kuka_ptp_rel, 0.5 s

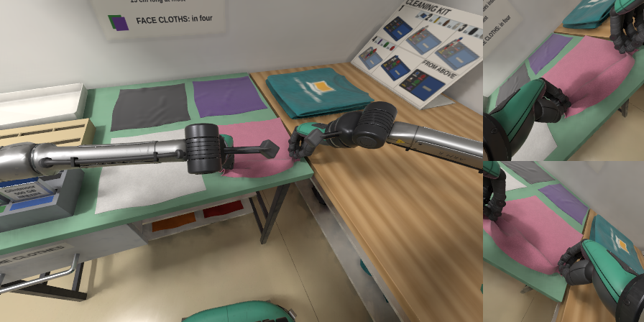R joints 66 79 -66 125 -125 50 -134, 495 -241 822, 2 9 -100, 98 18 4, 0, tips 16 49 120, 21 60 125, 4 56 124, -12 52 122, -27 54 109. L joints 92 27 -94 115 39 -78 87, 483 -45 821, 4 -7 -100, -99 15 -5, 0, tips 16 -53 120, 24 -53 125, 4 -53 125, -12 -48 121, -28 -50 109. Torso joints 178. Base. Head -10 38. Camera 174 -15 1217, 63 -14 -77, -17 -98 4

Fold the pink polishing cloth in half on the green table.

R: PTP_REL {A1 -0.06, A2 -0.04, A3 -0.04, A4 -0.10, A5 -0.05, A6 -0.09, A7 -0.02}
R: GRIP(34.3)
R: SET_thumb({thumb_x -2.9, thumb_y -44.8, thumb_z 13.3})
R: SET_index({index_x 1.3, index_y 28.9, index_z 7.1})
R: SET_middle({middle_x -0.2, middle_y 21.3, middle_z 3.4})
R: SET_ring({ring_x 0.0, ring_y 19.3, ring_z -0.7})
R: SET_little({little_x -0.2, little_y 19.1, little_z 0.1})
L: PTP_REL {A1 -0.23, A2 0.28, A3 0.10, A4 -0.01, A5 0.00, A6 0.51, A7 0.01}
L: GRIP(32.7)
L: SET_thumb({thumb_x -3.7, thumb_y 45.9, thumb_z 13.6})
L: SET_index({index_x 0.5, index_y -32.3, index_z 6.8})
L: SET_middle({middle_x -0.2, middle_y -25.9, middle_z 4.4})
L: SET_ring({ring_x -0.8, ring_y -22.1, ring_z -0.4})
L: SET_little({little_x -0.3, little_y -20.2, little_z 0.3})
